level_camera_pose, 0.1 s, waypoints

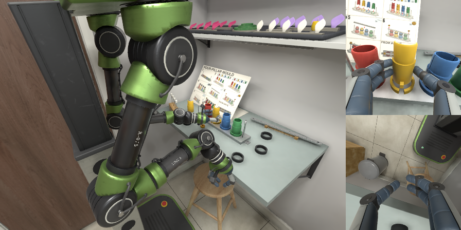R 157 623 450, 10 99 3, -86 7 51, 13, tips 0 -16 146, 12 14 147, -12 14 147. L 218 552 881, 81 20 55, 56 1 -83, 39, tips 0 28 145, 12 -29 147, -12 -28 146. Base. Camera 1484, -4 52 85, 100 8 0
R539656363510599503414507551013t500500500i500500500m500500500 L555638470581520555556501417039t500500500i500500500m500500500 B500500500

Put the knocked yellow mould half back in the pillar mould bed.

R539656363510599503414507551012i500499499 L555638470581520555556501417024t500486496i500513497m500512497
